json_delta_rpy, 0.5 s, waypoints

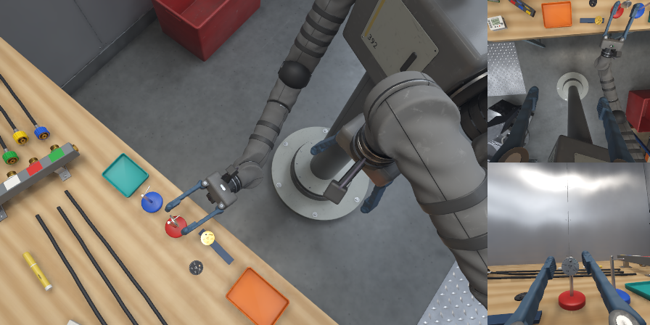R 693 107 86, 89 25 38, 22 -97 13, 56. L 356 214 335, 0 0 -100, 21 -98 0, 124. Camera 591 285 915, -13 -28 -95, -91 42 0

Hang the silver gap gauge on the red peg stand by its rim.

{"right": {"position": {"x": -72.2, "y": -14.4, "z": 17.4}}, "left": {"position": {"x": -0.1, "y": -0.1, "z": 0.1}}}
